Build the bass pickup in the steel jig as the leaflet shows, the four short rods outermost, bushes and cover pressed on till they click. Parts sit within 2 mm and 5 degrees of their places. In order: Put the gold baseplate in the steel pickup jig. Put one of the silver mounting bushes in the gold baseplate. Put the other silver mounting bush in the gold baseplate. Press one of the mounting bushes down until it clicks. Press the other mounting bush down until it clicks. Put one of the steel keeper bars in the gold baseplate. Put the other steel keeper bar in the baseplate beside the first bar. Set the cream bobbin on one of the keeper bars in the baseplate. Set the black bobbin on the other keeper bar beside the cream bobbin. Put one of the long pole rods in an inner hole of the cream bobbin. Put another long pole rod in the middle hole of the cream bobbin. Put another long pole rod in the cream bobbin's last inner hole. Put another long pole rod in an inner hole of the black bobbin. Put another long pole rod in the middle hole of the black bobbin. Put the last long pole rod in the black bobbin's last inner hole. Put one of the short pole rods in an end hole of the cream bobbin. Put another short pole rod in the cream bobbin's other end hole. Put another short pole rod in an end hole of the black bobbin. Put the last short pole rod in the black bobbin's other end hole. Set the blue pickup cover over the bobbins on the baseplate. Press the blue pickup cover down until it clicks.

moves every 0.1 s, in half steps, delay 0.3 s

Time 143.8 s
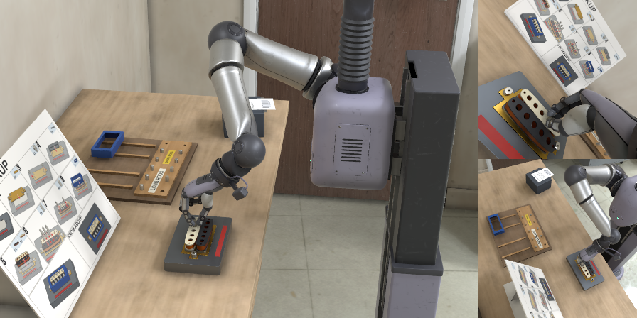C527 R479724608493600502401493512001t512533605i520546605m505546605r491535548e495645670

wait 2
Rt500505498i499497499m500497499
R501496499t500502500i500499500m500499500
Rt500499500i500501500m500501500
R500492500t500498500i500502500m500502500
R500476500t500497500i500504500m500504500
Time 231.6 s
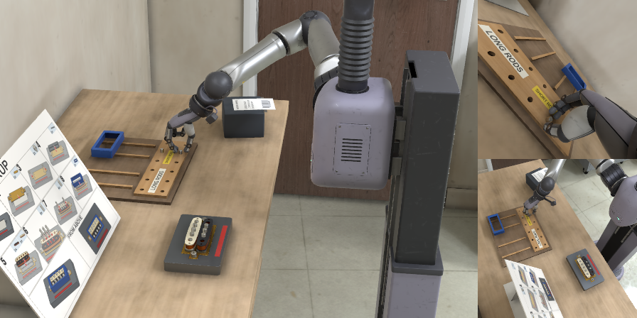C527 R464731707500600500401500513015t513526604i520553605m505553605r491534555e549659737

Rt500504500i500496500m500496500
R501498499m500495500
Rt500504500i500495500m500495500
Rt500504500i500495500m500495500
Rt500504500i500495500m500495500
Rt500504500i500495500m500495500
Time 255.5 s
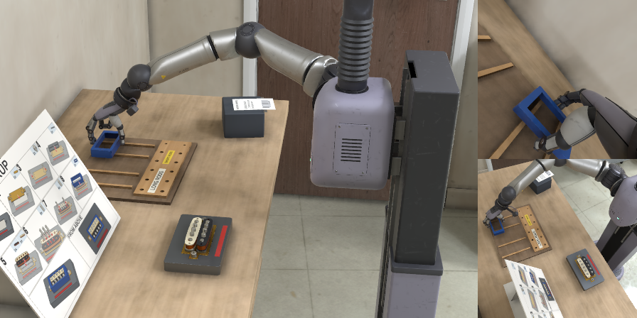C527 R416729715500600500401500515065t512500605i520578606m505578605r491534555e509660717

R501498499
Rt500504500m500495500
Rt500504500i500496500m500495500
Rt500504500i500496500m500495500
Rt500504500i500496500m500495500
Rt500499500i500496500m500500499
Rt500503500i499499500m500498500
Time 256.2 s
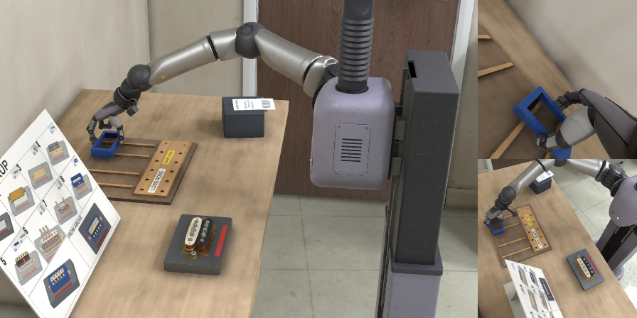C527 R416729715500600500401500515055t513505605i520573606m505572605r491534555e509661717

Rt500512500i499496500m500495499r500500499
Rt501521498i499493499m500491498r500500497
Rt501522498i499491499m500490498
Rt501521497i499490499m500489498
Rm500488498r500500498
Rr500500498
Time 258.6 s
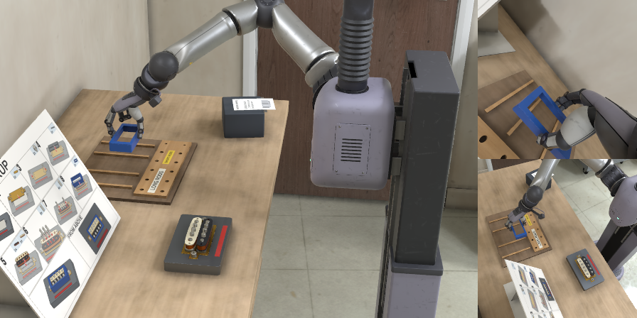C527 R434710683500600500401500514050t513507604i520570605m505570605r491536547e519640716

R574498376
R574500376
R575500375
R575498375e474478424
R575498375
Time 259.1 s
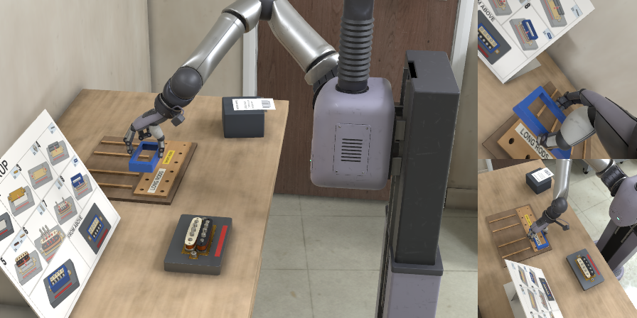C527 R449710658500600500401500514050t513507604i520570605m505570605r491536547e516633707

R574500376
R574500376499498499500
R574500376
R575502378
R571514384
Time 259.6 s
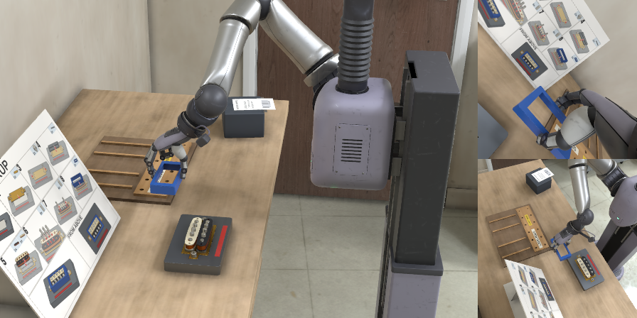C527 R464710632500600500401500514050t513507604i520570605m505570605r491536547e511628690

R563530397
R545544427
R526550460
R511538485
hold
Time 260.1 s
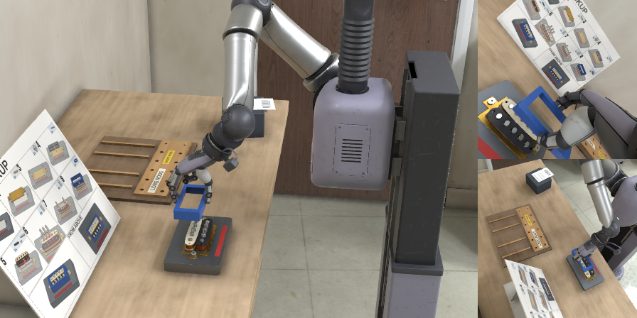C527 R478712608500600500401500513050t513507604i520570605m505570605r491536547e508626668

hold
hold
hold
hold
hold
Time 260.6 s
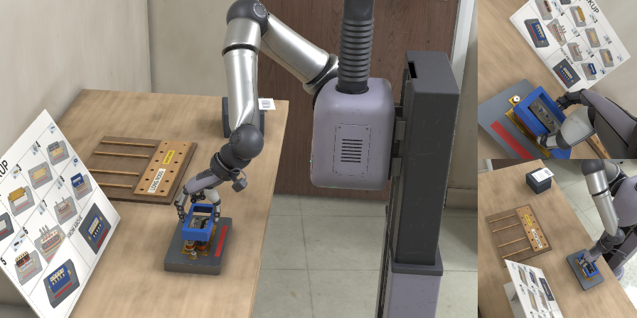C527 R481719603501600500401501513050t513507604i520570605m505570605r491536547e506629661

R499500501
hold
R499502501
hold
R500500500
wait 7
R500502500
R500506500503498500500
R500510500
R500512500
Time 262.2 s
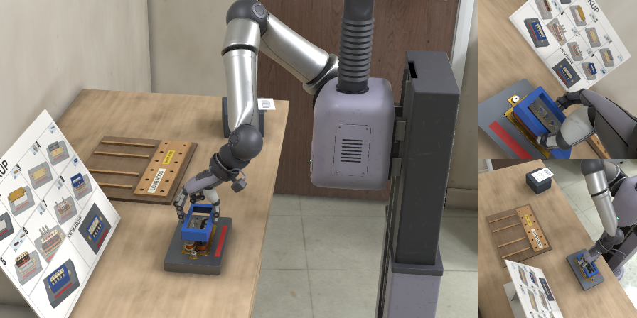C527 R481719603501600500401501513050t513507604i520570605m505570605r491536547e506630661

R500510500
R500508500
R501506499
R501506499
R501508499
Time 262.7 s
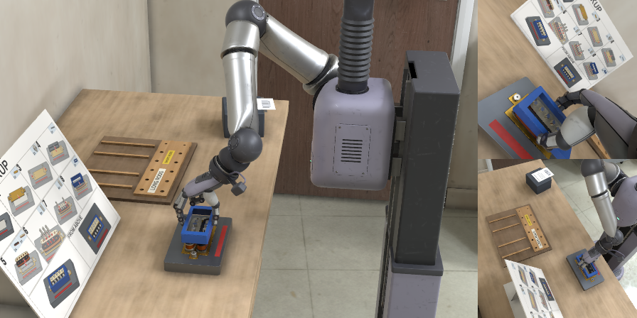C527 R481721603501600501401501512050t513507604i520570605m505570605r491536547e505630660

R500508500
R500510500
R500512500
R501512499
R501514499
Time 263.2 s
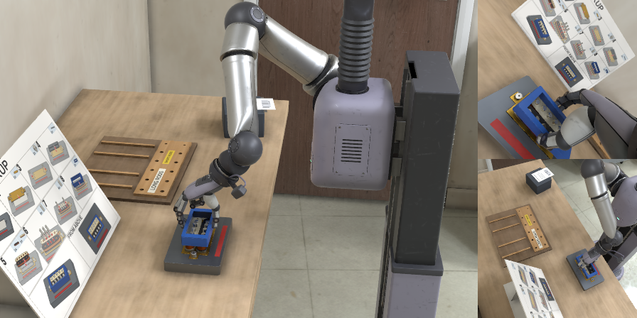C527 R481723603501600501401500512050t513507604i520570605m505570605r491536547e505631659

R501514499
R500512500
R500508500
hold
hold
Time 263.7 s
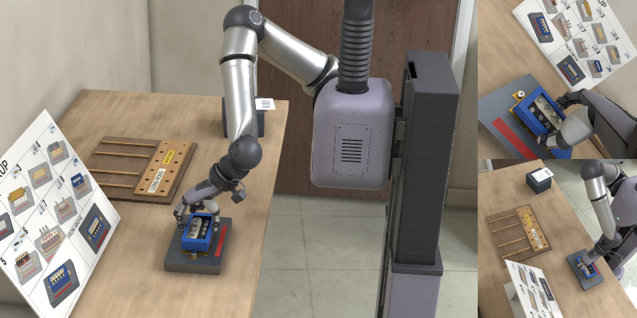C527 R481725603501600501401501512050t513507604i520570605m505570605r491536547e504633658

hold
Rt500516499i499493500m500492499
R500498500t500505500i500498500m500497500
R500496500t500499500i500501500m500501500
R500494500t500498500i500502500m500502500
R503488500t500497500i500503500m500503500
R503484500t500496500i500504500m500504500
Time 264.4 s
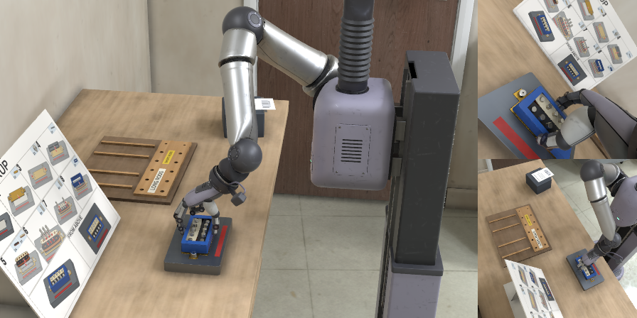C527 R481727603501600501401501512051t512506604i520570605m505570605r491536547e504633658

R503480500i500505500m500505500r500499504
R501478499499500501500t500498500
R501484499i500502500r500499504
R501490499t500501500r500499504
Rr500499504
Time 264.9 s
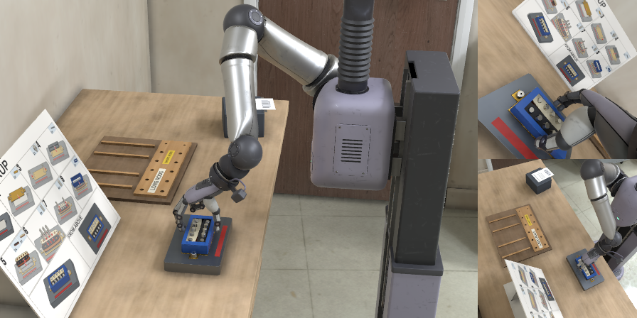C527 R481724603501600501401501512060t512502604i520575605m505575605r491536547e504632659

Rr500499504
hold
hold
Rt500509500i500492500m500492500
R500498500t500506500i500498500m500497499
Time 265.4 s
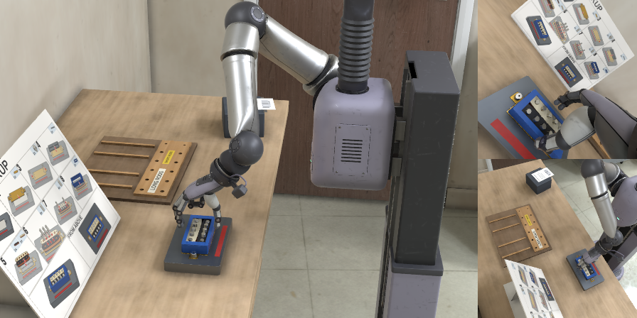C527 R481722603500600500401500512062t512502604i520577605m505577605r491534554e505631660

Rt501523498i499489500m500489498r500500498
Rt500504500i500495500m500495500r501500500
Rt500503500
Rt500506499i500496499m500496500r500500501
Rt500498500i500498500m500498500
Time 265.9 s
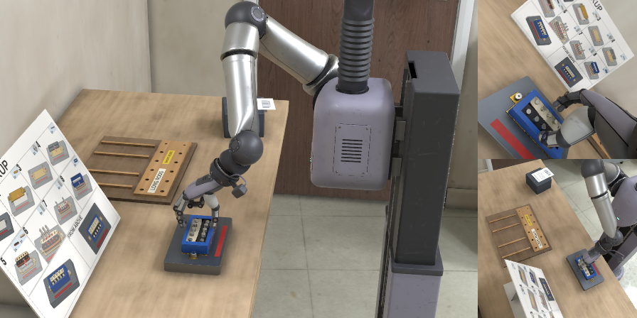C527 R481722603500600500401500512042t513515604i520570606m505569604r491534555e505631660

Ri500499500m500499500
R501500499
R501502499
R501504499
R500508500
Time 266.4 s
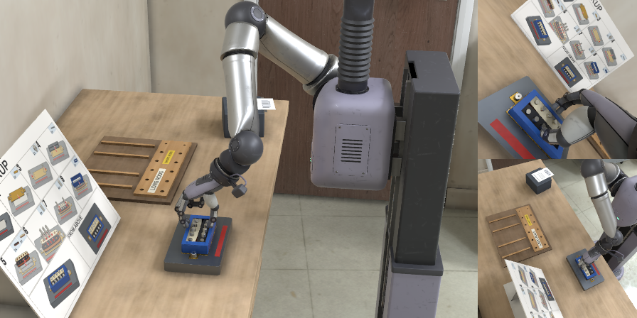C527 R481722603500600500401500512038t512515604i520565605m505565605r491534555e505631660

R500508500
R500510500
R500510500
R499514499
R499520499
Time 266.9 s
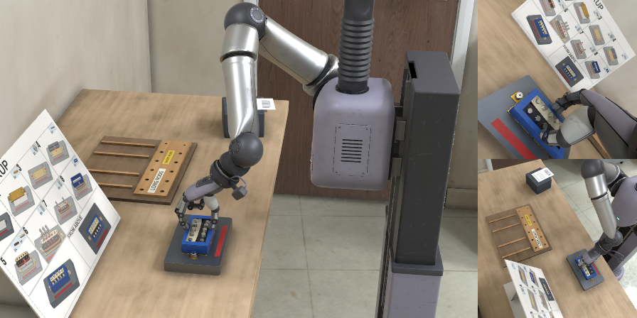C527 R481724603500600500401500512040t512513604i520565605m505566605r491534555e505631659

R499524499
R499530499
R499532499m500501501
R500532500i500502501
hold
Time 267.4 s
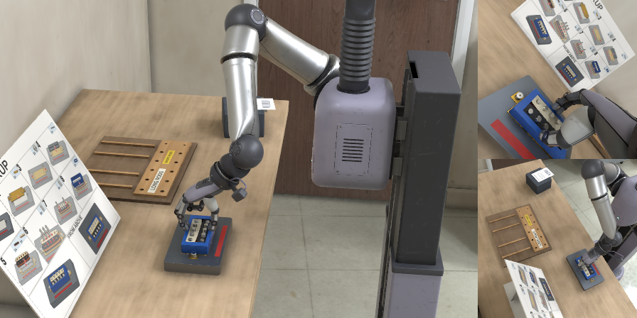C527 R480724603499600500401499512040t512512604i520564605m505565604r491534555e504632658

R500532500t502503501i501503501m501503502
Ri501504501
Rm501504502
Rt502503500
Rt502503500
R499532499t502504500i501504501
Ri501505502m500504503
R499522499
R501514499m500505503
R501504499
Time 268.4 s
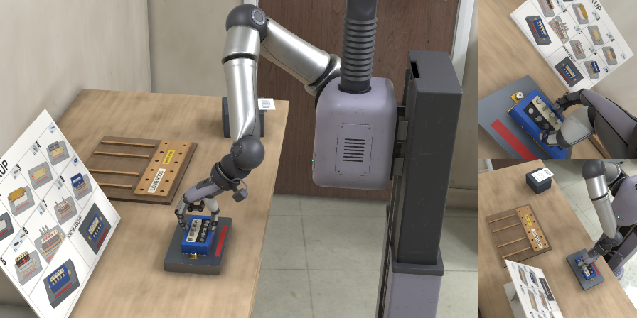C527 R480724603498600499401498512040t512512604i520564605m505565604r491534555e504632658

R501494499
R501486499i500499499
R500480500t501509499i499502499m500497500
R500480500t500508499i499500499m500493498r500500498
R501482501t499497500i499497499m500498498r500500501
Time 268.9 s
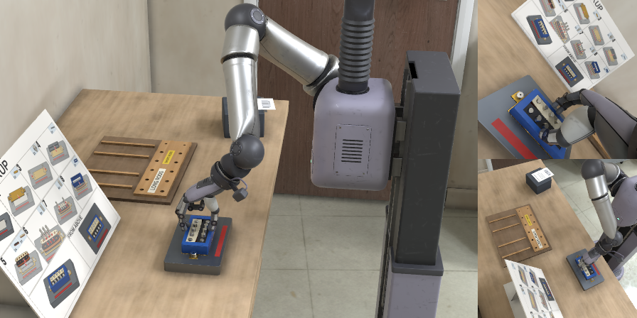C527 R481724603499600500401499512041t513514605i521569607m505566606r491534555e505632658

R503488500r500500501
Ri500497500r500500501
hold
hold
Rt500499500
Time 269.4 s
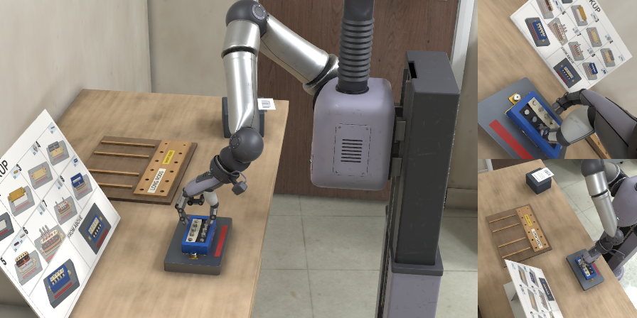C527 R481720603500600500401500512037t513515604i520566605m505565605r491534556e505630660

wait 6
R500476500t500492500i500507500m500507500
R501452499t500485500i500515500m500515500
R510424499
R523410498
R538404495
R551410494
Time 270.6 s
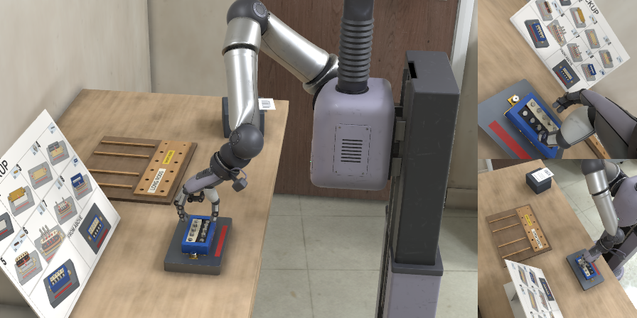C527 R481717603500600500401500512052t513507605i520572606m505572605r491534555e507629662

R553426493
R548444494
R531466496
hold
hold
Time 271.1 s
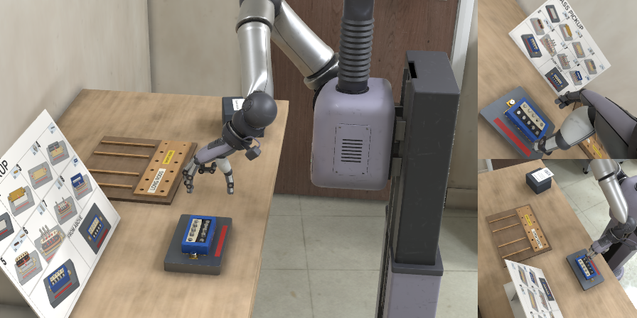C527 R488700602500600500401500512070t513498605i520580605m505581605r491534555e513621667

hold
hold
hold
hold
hold
